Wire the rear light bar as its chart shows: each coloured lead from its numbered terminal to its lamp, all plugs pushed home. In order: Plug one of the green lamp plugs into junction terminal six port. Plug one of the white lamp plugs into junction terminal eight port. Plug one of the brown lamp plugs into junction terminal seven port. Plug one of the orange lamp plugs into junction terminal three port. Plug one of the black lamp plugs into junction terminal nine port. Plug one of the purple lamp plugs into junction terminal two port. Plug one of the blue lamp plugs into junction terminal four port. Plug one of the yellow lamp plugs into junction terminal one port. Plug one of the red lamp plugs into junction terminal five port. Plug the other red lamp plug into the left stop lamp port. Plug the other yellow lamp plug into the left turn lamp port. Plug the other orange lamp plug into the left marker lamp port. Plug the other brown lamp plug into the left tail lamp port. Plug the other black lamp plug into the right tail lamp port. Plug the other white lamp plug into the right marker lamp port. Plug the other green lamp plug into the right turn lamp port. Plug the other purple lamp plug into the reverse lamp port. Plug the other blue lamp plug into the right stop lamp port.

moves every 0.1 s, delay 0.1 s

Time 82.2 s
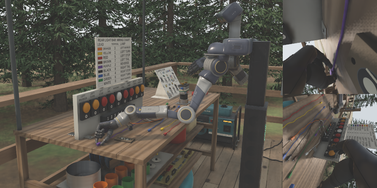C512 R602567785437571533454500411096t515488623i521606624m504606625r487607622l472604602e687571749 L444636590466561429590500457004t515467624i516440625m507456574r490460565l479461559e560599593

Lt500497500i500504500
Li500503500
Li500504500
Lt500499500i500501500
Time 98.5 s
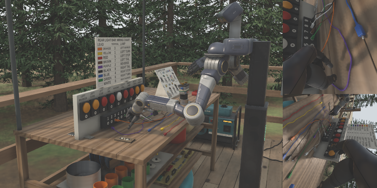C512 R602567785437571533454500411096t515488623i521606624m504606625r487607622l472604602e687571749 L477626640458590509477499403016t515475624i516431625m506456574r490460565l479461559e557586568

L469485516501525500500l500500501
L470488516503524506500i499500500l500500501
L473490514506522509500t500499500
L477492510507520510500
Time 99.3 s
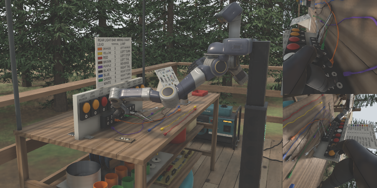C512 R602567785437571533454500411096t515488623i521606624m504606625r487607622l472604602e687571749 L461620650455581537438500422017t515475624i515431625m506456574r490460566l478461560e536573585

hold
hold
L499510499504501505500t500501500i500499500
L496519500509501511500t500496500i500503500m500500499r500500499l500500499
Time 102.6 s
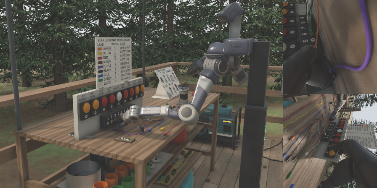C512 R602567785437571533454500411096t515488623i521606624m504606625r487607622l472604602e687571749 L461636646422562512485500401002t515464623i516440625m507455563r490457556l478459551e561596580

L503501497500490500500e509504499
hold
Li501509497
Li501510497
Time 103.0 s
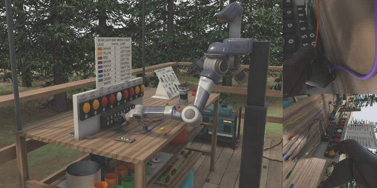C512 R602567785437571533454500411096t515488623i521606624m504606625r487607622l472604602e687571749 L461636645422562507491500400002t515464623i516440625m507455563r490457556l478459551e564597579

hold
Lt501492498
L500501499t500494498i501508498
Lt500498499i500503499
L499501499t500501500i500499500
L499501499501501500500t500502500i500498500
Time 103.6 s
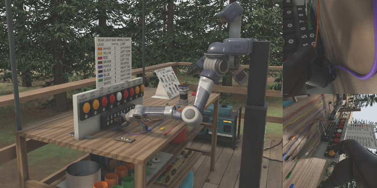C512 R602567785437571533454500411096t515488623i521606624m504606625r487607622l472604602e687571749 L461636645422562507491500400003t515465623i516439625m507455563r490457556l478459551e564597579

Lt500503500i500496500
L500495500500500500500t500504500i500495500
L500489500499501499500t501502500i500496500
L499481499499505495500
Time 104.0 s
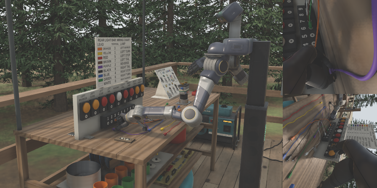C512 R602567785437571533454500411096t515488623i521606624m504606625r487607622l472604602e687571749 L461634645422562508490500401009t515469624i515435625m507455563r490457556l478459551e563597579

L499478497498509490500t500502500m500501503r500501502l500501501
L498475497497511488500m500501506r501503503l501503503
L498475498497512487500t500503501r500502506l501502505
L499477498498511487500m500500504r500501504l501501503
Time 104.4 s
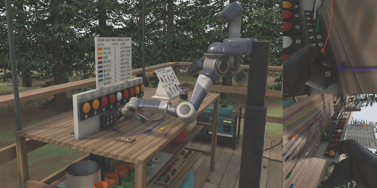C512 R602567785437571533454500411096t515488623i521606624m504606625r487607622l472604602e687571749 L461626645433573515477499403010t515470624i516434625m507456567r490460559l478461553e551587576

L499481498498509490500t500502501r500500503l500500502
L500488499499505494500m500500502r500500502l500500502
Lm500500502r500500502
Lr500500502
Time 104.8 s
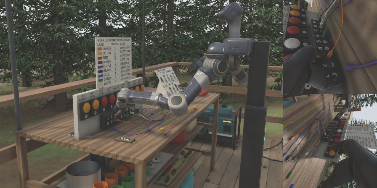C512 R602567785437571533454500411096t515488623i521606624m504606625r487607622l472604602e687571749 L460620645445581520466500406013t515473625i516434625m507456570r490460563l478461557e545581577

Lm500500502r500500502l501500502
Lm499500502r500500502
Lm499500502r500500502
Lm500500502l500500501
L501500500i499500501m500500502
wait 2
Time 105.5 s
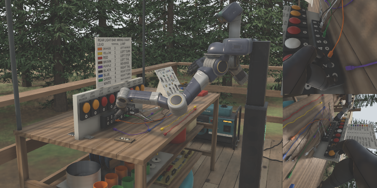C512 R602567785437571533454500411096t515488623i521606624m504606625r487607622l472604602e687571749 L461620645445581520467500406013t515473625i515434626m506457574r490460566l479461559e545581577

hold
hold
L501504499502506503500
L502509498504512507500
L502511497505514508500
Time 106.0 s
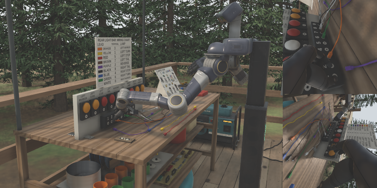C512 R602567785437571533454500411096t515488623i521606624m504606625r487607622l472604602e687571749 L461622645443578527458501409013t515473625i515434626m506457574r490460566l479461559e546582578

L502511496504514507500
L501511497504513507500
L501512497504513507500
L501512497505514507500
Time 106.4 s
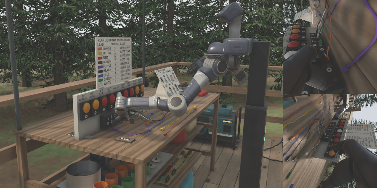C512 R602567785437571533454500411096t515488623i521606624m504606625r487607622l472604602e687571749 L461627645442569544441501420013t515473625i515434626m506457574r490460566l479461559e545583581

L501511497505513507500
L501513498503509506500
L501516499501505504500t500498500i500503500
L502515499t500494499i501507499r500500499
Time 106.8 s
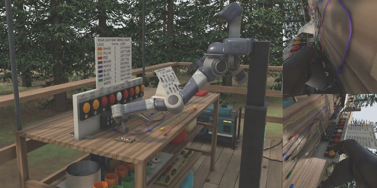C512 R602567785437571533454500411096t515488623i521606624m504606625r487607622l472604602e687571749 L461633644444562555430500429012t515473625i515434626m506457574r490460566l479461559e541581586

L502512499500501500500t500497500i500503500r500499500
L501507499t500498500r500499500
Lr500500501
Li500499500
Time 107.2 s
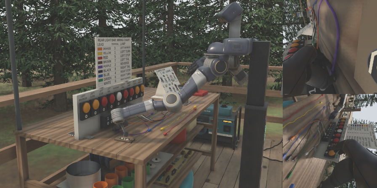C512 R602567785437571533454500411096t515488623i521606624m504606625r487607622l472604602e687571749 L461636644444562556429500430007t515469624i515437626m506457574r490460566l479461560e540581588

Lt500496500i501506500
Lt500495500
Lt500495500i501507500
Lt500495500i501509499
Lt500495498i501508497r500500499
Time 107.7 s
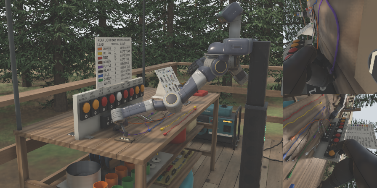C512 R602567785437571533454500411096t515488623i521606624m504606625r487607622l472604602e687571749 L461636644444562556429500430003t515466625i515440627m506457574r490460567l479461560e540581588

Lt501489496i502513495m500500497r500500497l500499498
Lt502485494i503517493l501500497
Li503516494m500500497r500500497
Lm500500497r500500497l501499497
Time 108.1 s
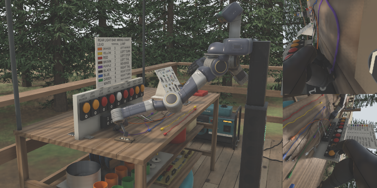C512 R602567785437571533454500411096t515488623i521606624m504606625r487607622l472604602e687571749 L461636645445562556429500430000t515465624i516442626m506457572r490460564l479461557e540581588

Lm500500497r500500497l501500497
Lm500500497r500500497
L501500499499499500500m500500497r500500497l500500498
L502494499496495502500e511508484
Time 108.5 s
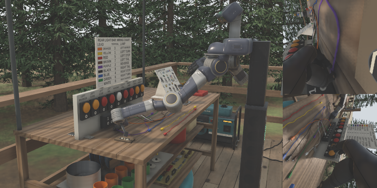C512 R602567785437571533454500411096t515488623i521606624m504606625r487607622l472604602e687571749 L461636645444562556429500430000t515464624i516442626m506456568r490460560l480461554e541581588

L504487500494491505500m500500497r500499497l500499498
L508484508492488507500t502487496i502515495m500500497
L511485517490485508500t502489497i502513496l500499498
L511487522490485507500t501493498i501509497m500499498r499499499
